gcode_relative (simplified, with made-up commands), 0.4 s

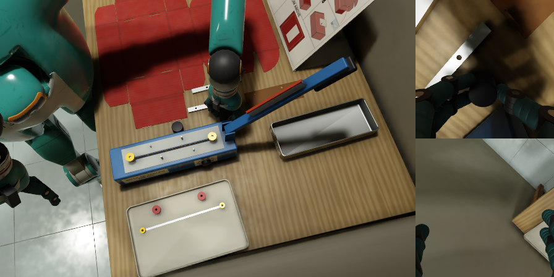R 391 -91 285, 20 -43 -88, -27 84 -48, 126, tips 0 -75 146, 12 74 147, -12 74 147. L 352 396 24, 1 0 -100, 95 31 1, 22, tips 0 20 145, 12 -19 146, -12 -21 146. Base. Camera 643 172 829, -30 17 -94, 58 81 -5

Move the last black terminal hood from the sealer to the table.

T2 G91 G1 X-0.3 Y0.3 Z-0.6 A0.0 B0.0 C0.0 S29.6
T2 M100 (thumb) 0.0 20.7 6.3
T2 M100 (index) 0.0 -16.1 4.3
T2 M100 (middle) 0.0 -17.8 4.4
